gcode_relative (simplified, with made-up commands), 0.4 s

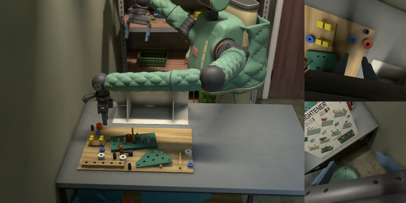R 549 -21 329, 33 27 -90, 64 -77 0, 110. L 867 288 77, 0 1 -100, -42 -91 0, 37. Base. Camera 1323 1780 1140, -36 -77 -53, -90 44 -2

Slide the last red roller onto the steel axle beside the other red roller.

T1 G91 G1 X0.1 Y-0.6 Z-0.1
T2 G91 G1 X16.9 Y-34.9 Z-15.0 A-0.3 B0.0 C-1.1 S36.5
